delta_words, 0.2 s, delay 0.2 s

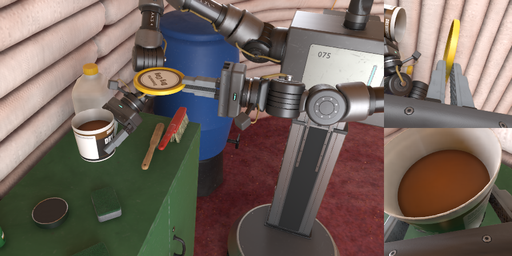R -239 585 743, -63 48 -61, -70 1 72, 96. L 2 362 662, -97 0 24, 0 -100 0, 8. Camera 768, 2 59 81, 100 -3 0

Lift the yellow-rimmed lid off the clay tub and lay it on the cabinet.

R left 70 down 66 away 43 cw 17 close 8 L right 0 close 3
